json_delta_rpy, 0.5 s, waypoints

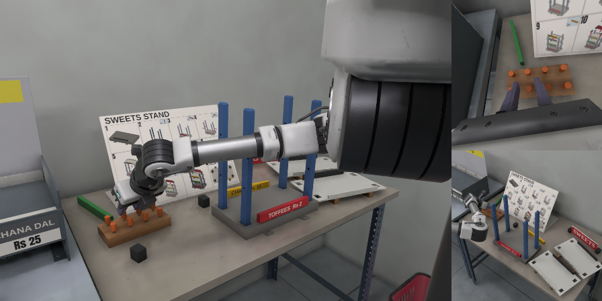R 811 66 82, 66 11 -74, 17 -99 0, 30. Base. Camera 106 278 457, 77 -56 -31, -58 -81 1

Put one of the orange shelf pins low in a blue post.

{"arm": {"position": {"x": 0.0, "y": -1.1, "z": -29.9}, "rotation": {"roll": 0.0, "pitch": -0.1, "yaw": -0.1}}, "base": {"forward": 0.1, "left": -0.1, "turn_left": 0.0}}
